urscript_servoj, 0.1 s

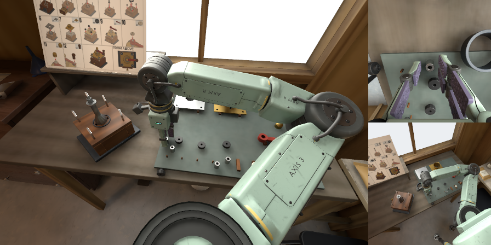R joints 48 98 -75 131 -74 96 -2, 552 114 38, 0 0 -100, 100 -4 0, 32. Torso joints 618. Base. Camera 234 10 486, 66 9 -75, 13 -99 0
servoj([0.8303, 1.7164, -1.3066, 2.2875, -1.2835, 1.6730, -0.0405])
rq_move(186)
set_torso([0.618])
set_base([0.000, 0.000, 0.0000])

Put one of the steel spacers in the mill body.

servoj([0.8306, 1.7164, -1.3057, 2.2875, -1.2831, 1.6731, -0.0405])
rq_move(254)
set_base([0.000, 0.000, 0.0002])
